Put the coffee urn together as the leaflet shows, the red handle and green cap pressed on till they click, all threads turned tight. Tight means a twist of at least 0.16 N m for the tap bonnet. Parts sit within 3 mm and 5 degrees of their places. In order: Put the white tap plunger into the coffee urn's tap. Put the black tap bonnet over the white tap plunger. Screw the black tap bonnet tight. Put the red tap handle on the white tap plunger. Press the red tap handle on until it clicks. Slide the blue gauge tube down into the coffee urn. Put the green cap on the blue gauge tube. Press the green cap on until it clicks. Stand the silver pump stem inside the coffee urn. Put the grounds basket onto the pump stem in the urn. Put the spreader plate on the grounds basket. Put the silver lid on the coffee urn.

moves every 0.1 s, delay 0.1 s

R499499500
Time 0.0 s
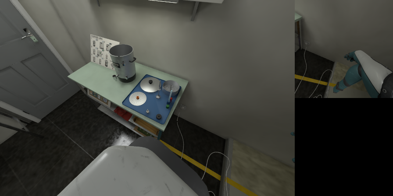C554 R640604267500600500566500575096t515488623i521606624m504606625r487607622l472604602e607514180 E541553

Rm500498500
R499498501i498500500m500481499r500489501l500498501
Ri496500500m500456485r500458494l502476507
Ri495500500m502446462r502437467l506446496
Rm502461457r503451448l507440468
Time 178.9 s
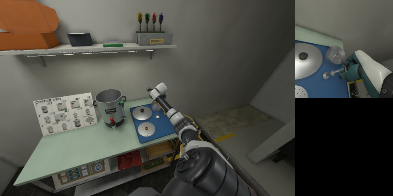C535 R528637425500600500521500598004t515533625i515560626m507544574r490541566l478539559e550605326 E454535

Rt500503499i500497499
Rt501508497i501493497m500500499r500500499l501500499
Rt501513495i502488495m500500497r500500497l501500497
Rt501513495i502487495
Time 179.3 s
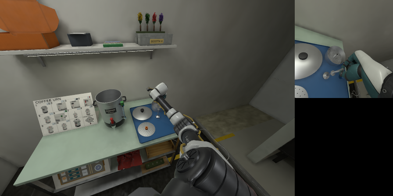C535 R528637425500600500521500598000t515536625i516557626m507544574r490541566l479539559e550605326 E454535

Rt501513495i502487495m500500497r500500497l501500497
Rm500500497r500500497
Rm500500497l500500498
Rm500500497r499500497l500500498
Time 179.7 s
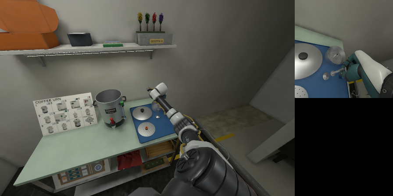C535 R528637425500600500521500598000t515537624i516556625m507544570r491540562l479539555e550605326 E454535

hold
Rm500500497r500501497l500501498
R498493498
R496484496t502513496m500500497r500501498
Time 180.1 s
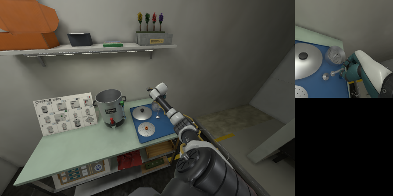C535 R528637425500600499521500598000t515537624i516556625m507544566r490541558l479540553e550605326 E454535

R489476493501499500500r500501498l500501499
R479473487500496500500
R468471482500493500500m500501499r499501499l500501499
R460470480500491500500
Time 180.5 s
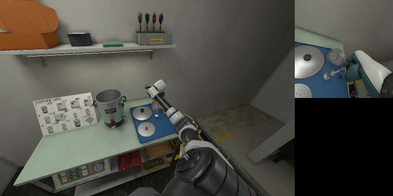C535 R523630422500600500518500598000t515537624i516556625m507544564r490542556l478541551e550605326 E454535

R458469479500492500500
R458470479500494500500
R463474481500496500500
R471481485
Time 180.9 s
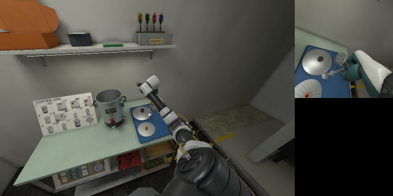C535 R507619415500600500509500600000t515537624i516556625m507545563r490542556l478542551e542607327 E454535

R483489490
R493494495
hold
hold
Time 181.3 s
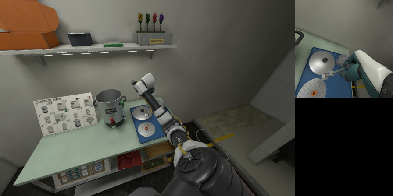C535 R501615412500600500507500600000t515537624i516556625m507545563r490542556l478542551e535608327 E454535

R500498498500499500500
hold
hold
B501499500
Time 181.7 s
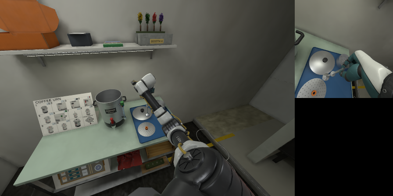C535 R501615412500600500507500600000t515537624i516556625m507545563r490542556l478542551e535608327 E454535

B505492500
B513480500
B521466500
B527456500
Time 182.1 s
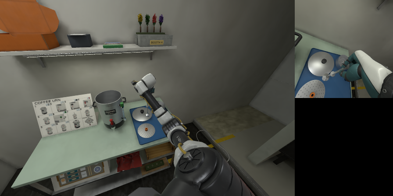C535 R502614413500600501507499600000t515537624i516556625m507545563r490542556l478542551e535608329 E454535

B528453500
B526457499
B520468499
B511483500
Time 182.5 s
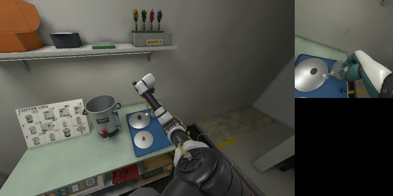C536 R502617411500600499507501600000t515537624i516556625m507545563r490542556l478542551e534607323 E454535

R497492490501500500500
hold
hold
hold
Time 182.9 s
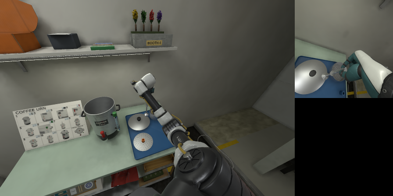C535 R501614411500600501507499600000t515537624i516556625m507545563r490542556l478542551e536608328 E454535

hold
hold
hold
hold
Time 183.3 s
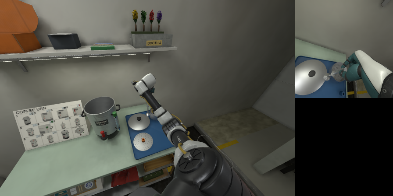C535 R501616412500600500507500600000t515537624i516556625m507545563r490542556l478542551e535608327 E454535

hold
hold
hold
R493489497
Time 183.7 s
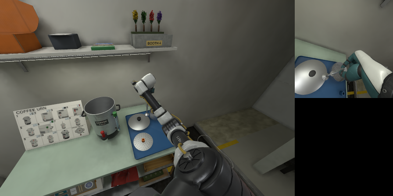C535 R501615412500600500507500600000t515537624i516556625m507545563r490542556l478542551e535608328 E454535

R485477493
R473464489
R466457487
R460453486500499500500
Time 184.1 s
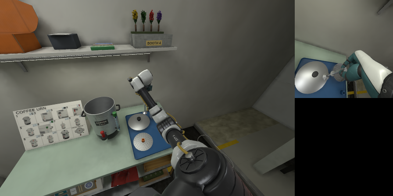C535 R495607409500600500507500600000t515537624i516556625m507545563r490542556l478542551e528607328 E454535

R459452486
R459453486500498500500
R459453485500498500500
R459453485500497500500
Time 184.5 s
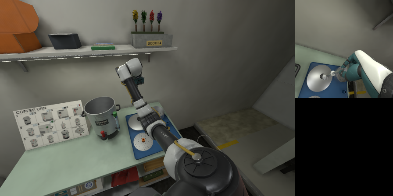C535 R480590405500600500505500600000t515537624i516556625m507545563r490542556l478542551e506599330 E454535

R458453484500497500500
R458454484500497500500
R458455483500496500500
R457455482501496500500
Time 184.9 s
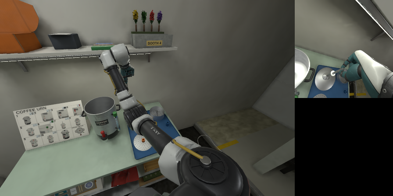C535 R466575400500600500502500600000t515537624i516556625m507545563r490542556l478542551e488585328 E454535

R456457480501495500500
R455460478500495500500
R455462475500495500500
R454466472500495500500
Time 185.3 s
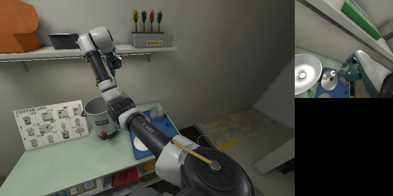C535 R449559393500600500496500600000t515537624i516556625m507545563r490542556l478542551e475570323 E454535

R454472468501495501500
R454483465500496501500
R458496464500496500500
R466514469500497500500
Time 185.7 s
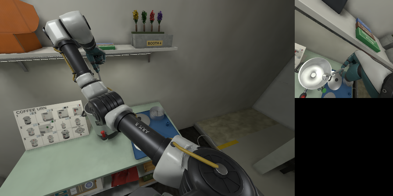C535 R430549381500600500489500599000t515537624i516556625m507545563r490542556l478542551e466559314 E454535

R477528476
R488539486
R496541494
R499542498
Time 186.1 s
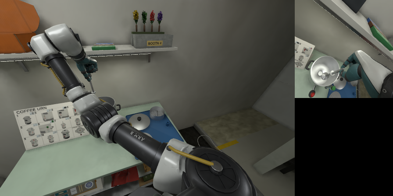C535 R422560373500600500487500599000t515537624i516556625m507545563r490542556l478542551e461567307 E454535

R500542498
R500542498
R500541498
R499540502
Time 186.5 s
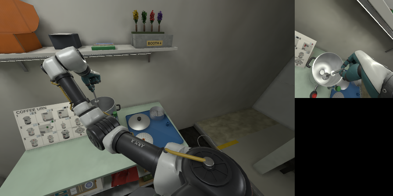C535 R421577373500600500487500599000t515537624i516556625m507545563r490542556l478542551e462581304 E454535

R498539506
R496538513
R494536518
R493534522
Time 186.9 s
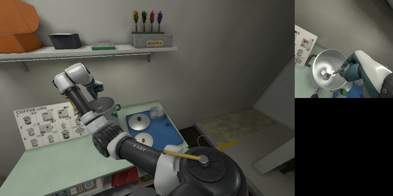C535 R420593377500600500487500599000t515537624i516556625m507545563r490542556l478542551e465590303 E454535

R493533521
R495529515
R497523508
R499513502
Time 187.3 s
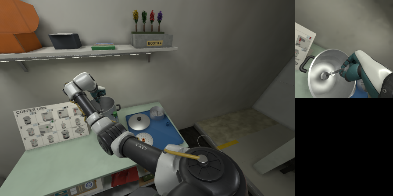C535 R418605384500600500487500599000t515537624i516556625m507545563r490542556l478542551e468592305 E454535

hold
hold
hold
hold
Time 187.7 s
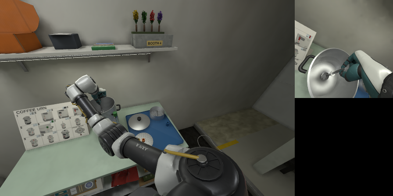C535 R418608385500600500487500599000t515537624i516556625m507545563r490542556l478542551e468593305 E454535

R500498499
hold
hold
hold
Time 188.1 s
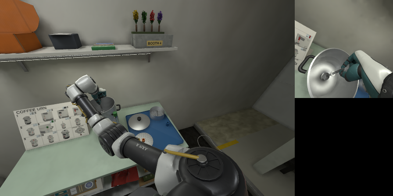C535 R418608385500600500487500599000t515537624i516556625m507545563r490542556l478542551e468593305 E454535

R500498498
R500501499
R500503499
R500505499
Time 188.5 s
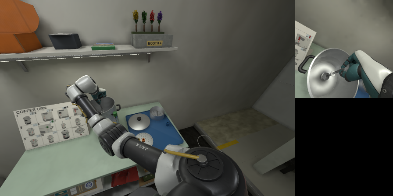C535 R418609385500600500487500599000t515537624i516556625m507545563r490542556l478542551e469593305 E454535

R500505499
R500505499
R500504499
R500504499
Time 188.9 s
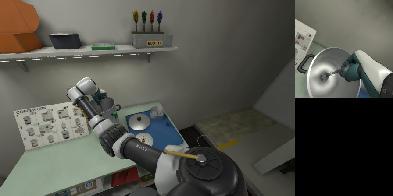C535 R417611385500600500487500599000t515537624i516556625m507545563r490542556l478542551e469594305 E454535

R500505499
R500505499
R500505499
R500504499
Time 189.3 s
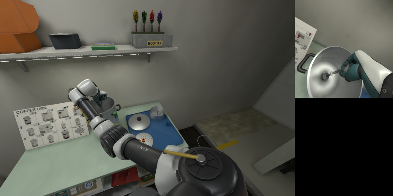C535 R417614386500600500487500599000t515537624i516556625m507545563r490542556l478542551e469595305 E454535

R500504498
R500504498
R500504498
R500504498
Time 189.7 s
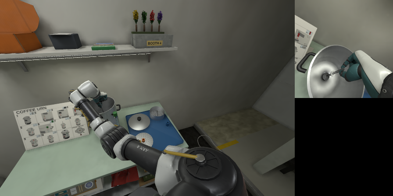C535 R417616386500600500487500599000t515537624i516556625m507545563r490542556l478542551e470596304 E454535

R500504498
R500505499
R500505499
R500505499
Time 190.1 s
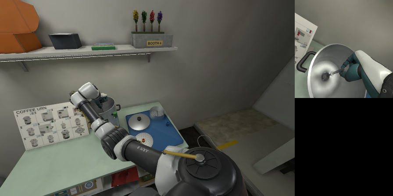C535 R417619386500600500487500599000t515537624i516556625m507545563r490542556l478542551e470597304 E454535

R500504498
hold
hold
R500498499
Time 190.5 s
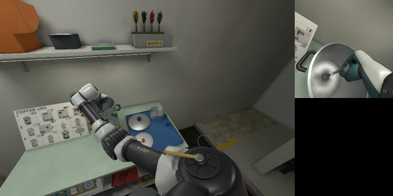C535 R417620386500600500487500599000t515537624i516556625m507545563r490542556l478542551e470598304 E454535

hold
hold
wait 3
R501498497
R501498495
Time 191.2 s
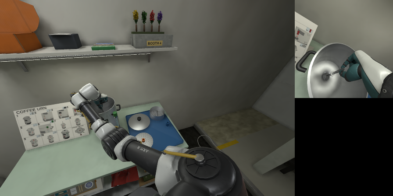C535 R417620386500600500487500599000t515537624i516556625m507545563r490542556l478542551e470598304 E454535

R501498495
R500498495t502510497i502490497r500501500
Rt501503499i501497499r500501500
Rt500499500i500501500r500499500
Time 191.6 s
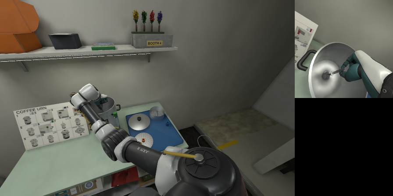C535 R418620385500600500487500599000t515536624i516556625m507545563r490542556l478542551e471599303 E454535

Rt499497500i499503500r500499500
Rt500495500i499505500
Rt500492500i499509500m500498503r500499504l500499504
Rt500494500i499507500m500499503l500499503
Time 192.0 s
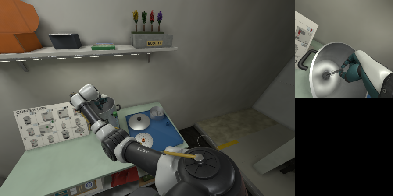C535 R417620385500600500487500599003t515534624i516559626m507545563r490542556l478542551e471599303 E454535

Rm500499507r500499507l501498506
Rm499501505l500499503
Rm499500503r500500504l500500503
Rm500500502r500500502l500500502
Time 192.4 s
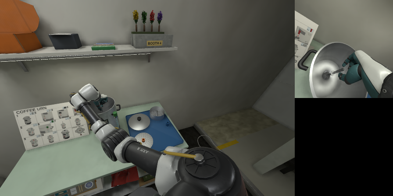C535 R417620385500600500487500599013t515527624i515567626m507544569r490540563l478539557e470599303 E454535

Ri500499500m500500502r500500502
Rm500500502l501500501
Rm500500502l501500501
Rm500500502
Rm500500502
R501492498
R501481498
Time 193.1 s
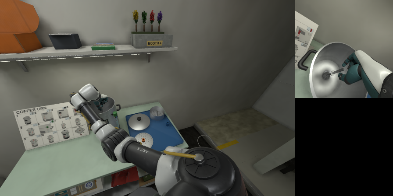C535 R417620385500600500487500599013t515527624i515566626m506543573r490540566l479539559e471599303 E454535

R500469498
R500462499
R507465502t500496500i500504500
R520473508
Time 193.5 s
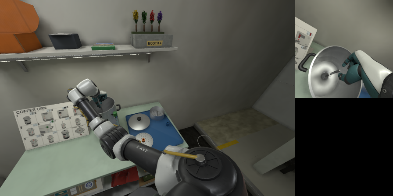C535 R418611384500600500487500599013t515527624i515566626m506543574r490540566l479539559e469595304 E454535

R535484515
R547490521500501501500
R553497524500502501500
R554504524500502502500
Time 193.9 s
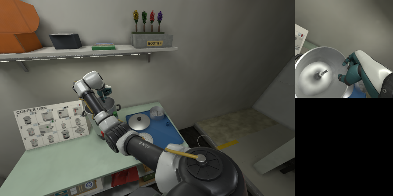C535 R429604390499600500487500599018t515523624i515570626m506543574r490540566l479539559e474596310 E454535

R553510523500503502500
R552517522500503502500
R551522521500503502500
R549526520500503502500
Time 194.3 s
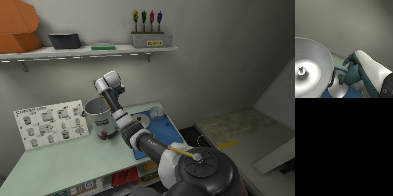C535 R449608399497600500491500600019t515523624i515570626m506543574r490540566l479539559e488603318 E454535

R548528519500503503500
R548531519500504503500
R547533518500504503500
R546534517500504503500
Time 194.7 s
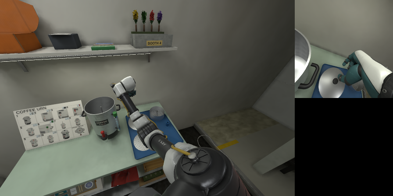C535 R467619408493600500495500600019t515523624i515570626m506543574r490540566l479539559e506610322 E454535

R545534517501504503500
R545534517501504503500
R545535516501504503500
R545534516500504503500
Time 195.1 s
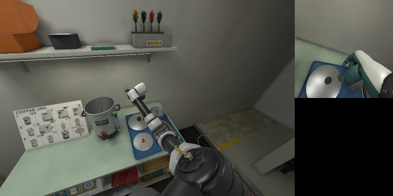C535 R484633415489599501500499600019t515523624i515570626m506543574r490540566l479539559e524614323 E454535

R546534516500504503500
R547533517500504503500
R547533517501504503500
R547533517501504503500
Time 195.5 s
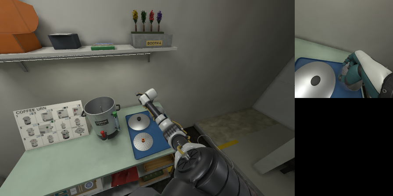C535 R501647422485599501505500600019t515523624i515570626m506543574r490540566l479539559e537613323 E454535

R546531516500504503500
R544529515500503503500
R538525513501503502500
R529519509501502501500
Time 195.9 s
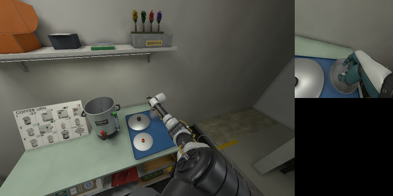C535 R518660429481598501510501600019t515523624i515570626m506543574r490540566l479539559e543610324 E454535

R517511505501502501500
R507504501
hold
hold
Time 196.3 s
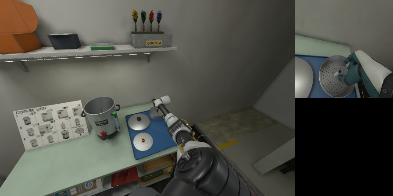C535 R526666432479598503512500599019t515523624i515570626m506543574r490540566l479539559e542608326 E454535

hold
hold
R499505497
R499511497
R499515497
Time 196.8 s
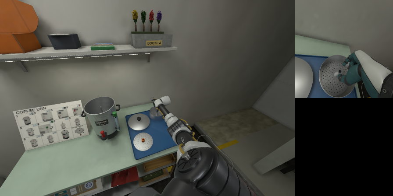C535 R526666432479598503512500599019t515523624i515570626m506543574r490540566l479539559e542608326 E454535

R500512498
R500507497
hold
hold
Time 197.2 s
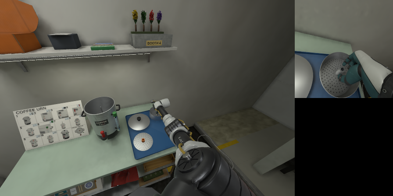C535 R526672432479598503512500599019t515523624i515570626m506543574r490540566l479539559e538608326 E454535

R500497498t500506500i500494500
hold
Rt500505500i500494500
Rt500504500i500493500
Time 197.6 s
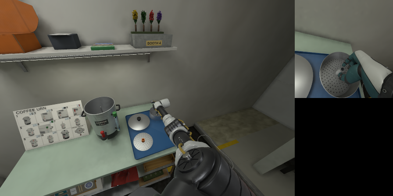C535 R526672432479598503512500599011t515528624i515565626m506543574r490540566l479539559e538608327 E454535

Rt500504500i501494500
Rt500504500i501495500
Rt500504499i501494498
Rt501510497i502488496m500500498r500500497l500500498
Rt502516494i503482493m500500497
Rt502517494m500500497r500500497l501500497
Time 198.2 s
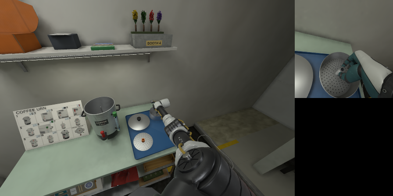C535 R526672432479598503512500599006t515530624i516560626m506543573r490540565l479540558e538608326 E454535

Rt502518494i503482493m500500497r500500497
Rm500500497r500500497l501501498
Rm500500497r500500497l500500498
Rm500500497r500500497l500500498
hold
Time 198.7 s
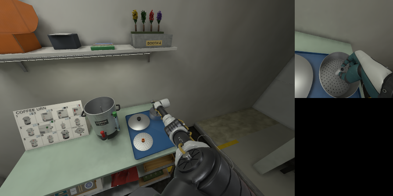C535 R526672432479598503512500599006t515531624i518560626m506544568r490540561l479540555e538608326 E454535

Rm500500497r500501497l500501498
hold
hold
R500496497t503518494m500501498r500501499l500501499
hold
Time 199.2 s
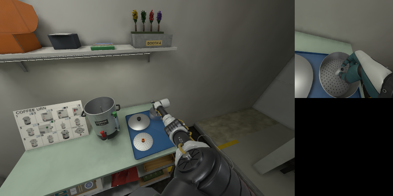C535 R526672432479598503512500599006t515531624i518560626m507544565r490541557l478541552e538608326 E454535

R500496497
Rr499501499l500500499
hold
hold
R497485496
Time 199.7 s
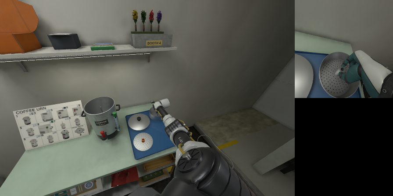C535 R526672431479598503512500599006t516531624i518560626m507545563r490542556l478542551e538609326 E454535

R493473495
R483459491
R474451487t504518495r500501500
R467446485
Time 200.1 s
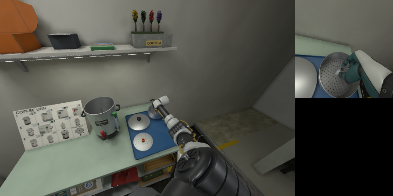C535 R522662430480598503512500599006t516531624i518560626m507545563r489542556l478542551e543610324 E454535

R465445485
R464446485
R464446486
R464447485
